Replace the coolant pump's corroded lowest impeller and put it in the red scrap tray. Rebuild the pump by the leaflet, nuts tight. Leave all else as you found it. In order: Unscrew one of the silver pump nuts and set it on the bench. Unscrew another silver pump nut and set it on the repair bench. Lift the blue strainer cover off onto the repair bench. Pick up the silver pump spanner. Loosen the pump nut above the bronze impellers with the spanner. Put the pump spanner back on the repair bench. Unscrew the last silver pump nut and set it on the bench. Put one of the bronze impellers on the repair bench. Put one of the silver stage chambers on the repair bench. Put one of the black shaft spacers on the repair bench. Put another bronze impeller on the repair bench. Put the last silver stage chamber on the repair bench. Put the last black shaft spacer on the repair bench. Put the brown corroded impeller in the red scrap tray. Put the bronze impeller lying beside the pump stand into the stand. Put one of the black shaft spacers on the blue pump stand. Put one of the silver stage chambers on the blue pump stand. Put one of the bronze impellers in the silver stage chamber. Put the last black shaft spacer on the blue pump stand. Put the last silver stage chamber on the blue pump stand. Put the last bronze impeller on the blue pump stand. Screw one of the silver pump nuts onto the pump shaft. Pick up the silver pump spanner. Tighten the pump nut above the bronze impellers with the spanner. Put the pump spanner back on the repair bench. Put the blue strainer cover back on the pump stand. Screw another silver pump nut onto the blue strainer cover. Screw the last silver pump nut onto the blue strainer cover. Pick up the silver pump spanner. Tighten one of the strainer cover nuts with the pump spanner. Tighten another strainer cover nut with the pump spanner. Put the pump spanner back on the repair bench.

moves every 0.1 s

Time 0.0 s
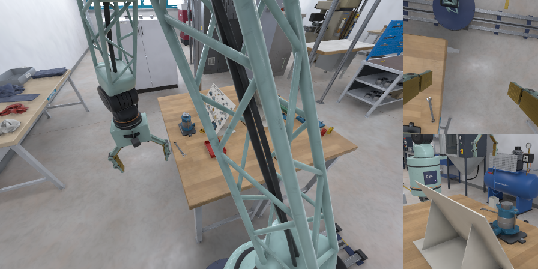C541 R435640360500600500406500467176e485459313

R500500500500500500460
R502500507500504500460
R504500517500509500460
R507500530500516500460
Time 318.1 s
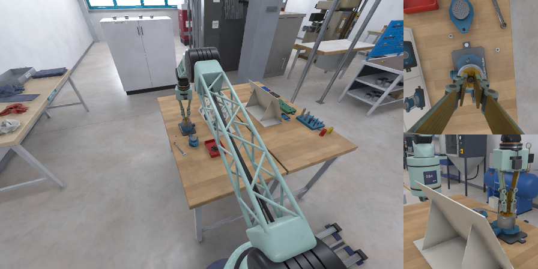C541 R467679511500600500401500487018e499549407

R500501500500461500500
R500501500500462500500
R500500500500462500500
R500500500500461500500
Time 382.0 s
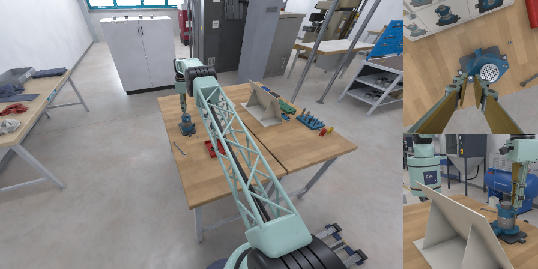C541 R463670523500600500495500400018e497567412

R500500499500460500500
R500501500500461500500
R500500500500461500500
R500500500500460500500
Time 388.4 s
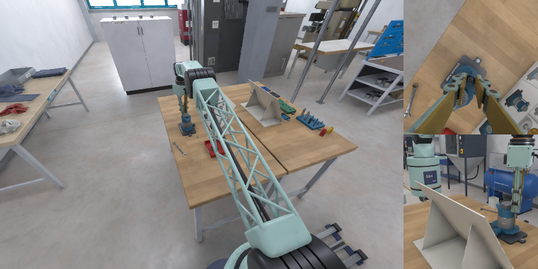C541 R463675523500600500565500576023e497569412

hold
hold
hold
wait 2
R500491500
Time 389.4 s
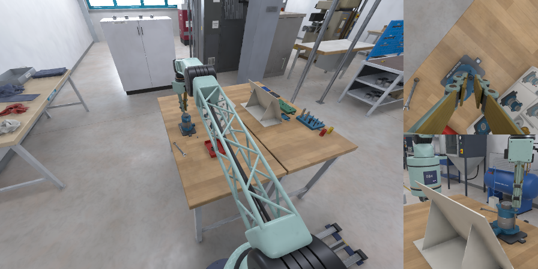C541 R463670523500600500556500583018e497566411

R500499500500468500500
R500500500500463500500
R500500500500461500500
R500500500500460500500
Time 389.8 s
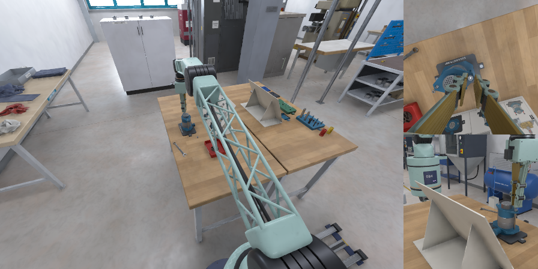C541 R463670523500600500501500600018e497566411

R500500500500460500500
R500501500500460500500
R500500500500460500500
R500499500500460500500
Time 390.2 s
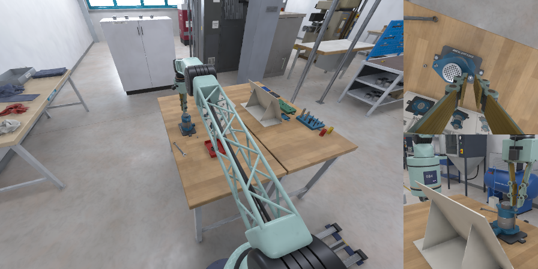C541 R463670523500600500449500586018e497565411

R500500500500460500500
R500501500500460500500
R500500500500460500500
R500500500500460500500
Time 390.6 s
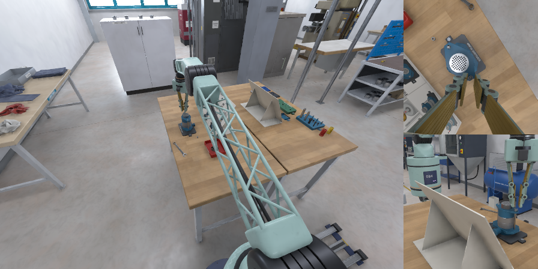C541 R463670523500600500406500533018e497565411

R500500500500460500500
R500500500500460500500
R500500500500460500500
R500500500500461500500
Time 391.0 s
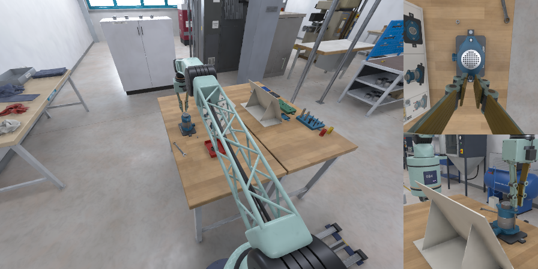C541 R463670523499600500404499472018e497566411

R500500500500461500500
R500500500500460500500
R500500500500460500500
R500500500500460500500
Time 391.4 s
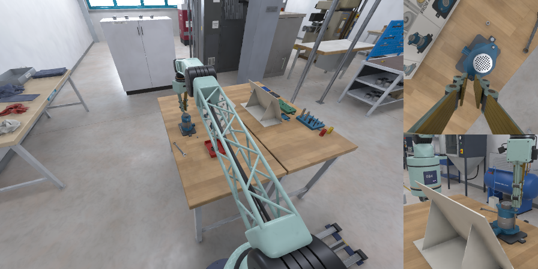C541 R463670523499600500438499422018e497567411

R500500499500460500500
R500499499500460500500
R500500500500460500500
R500501500500460500500
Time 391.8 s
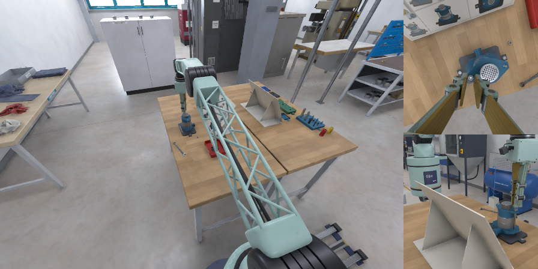C541 R463670523500600499495499400018e497567412

R500500500501460500500
R500500500501461500500
R500499500500460500500
R500500501500460500500
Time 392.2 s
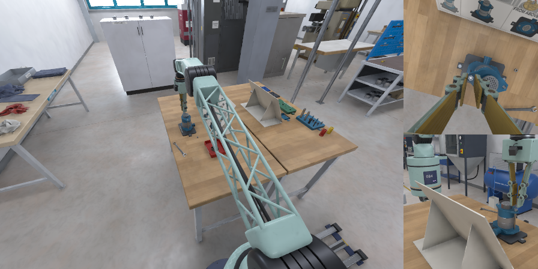C541 R463670523500600500554500416018e497566411

R500500500500461500500
R500500499500460500500
R500501500500462500500
R500500500500465500500
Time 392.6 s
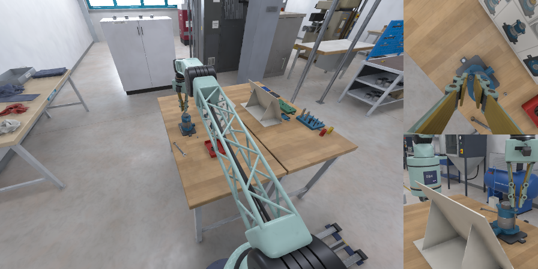C541 R463670523500600500592500461018e497566411

R500501500500473500500
R500504500500484500500
R500510500500493500500
R500514500
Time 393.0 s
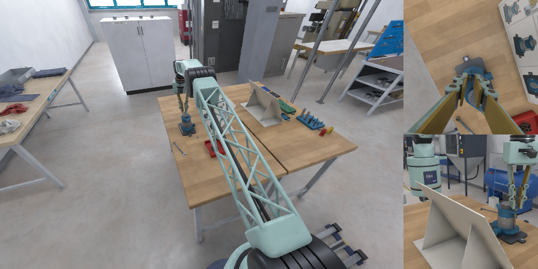C541 R463673523500600500598500482018e497568412

R500513501
R500507501500501500491
hold
hold
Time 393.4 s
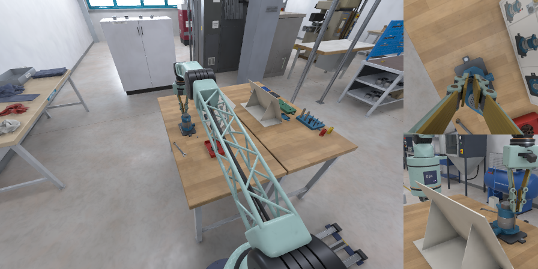C541 R463676523500600499598500481013e497570412

hold
hold
R500500500500500500495
R500500500500500500504
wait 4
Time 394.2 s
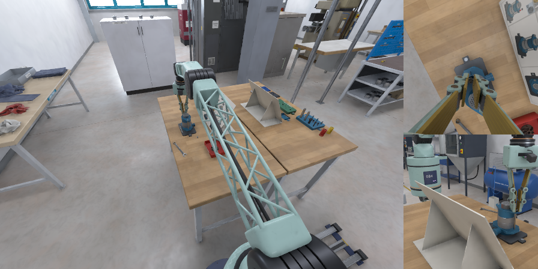C541 R463676523500600500598500481012e497570412

R500500500500509500500
R500500500500519500500
R500500500500529500500
R500500500500536500500
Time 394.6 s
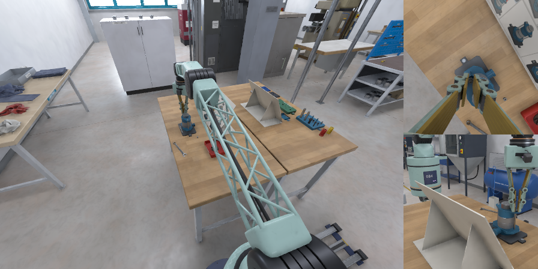C541 R463676523500600500592500462012e497570412

R500500500500538500500
R500500500500539500500
R499500500500539500500
R499500500500538500500
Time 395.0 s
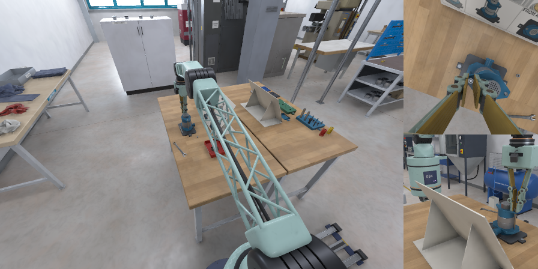C541 R463676523500600499549500413012e497569412

R499500500500539500500
R500500500501540499500
R499500500501540499500
R499500500501540500500
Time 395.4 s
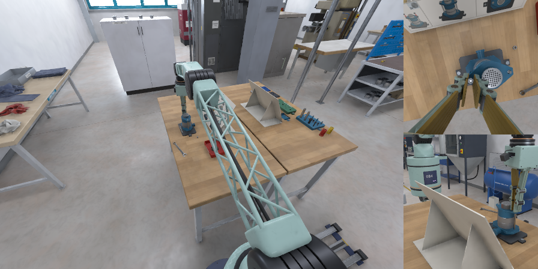C541 R463676523500600499491499400012e497570412

R499500500501539500500
R499500500500539500500
R499500501500539500500
R499500501500539501500
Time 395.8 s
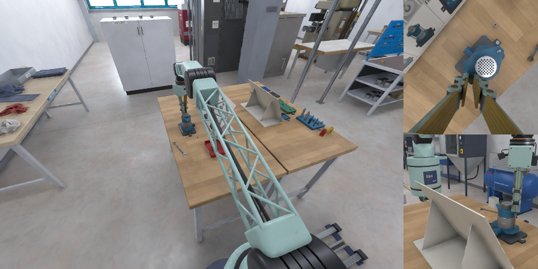C541 R463676523500600500436500423012e497569412

R499500501500539501500
R499500501500538500500
R499500501501539500500
R499500501501539500500
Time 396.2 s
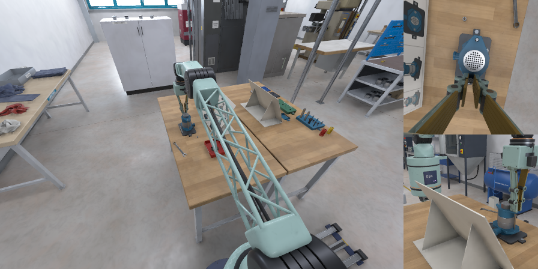C541 R463676523500600500404500473012e497568412

R500500501500539500500
R500500501500539500500
R500500501501538501500
R500500501501538501500
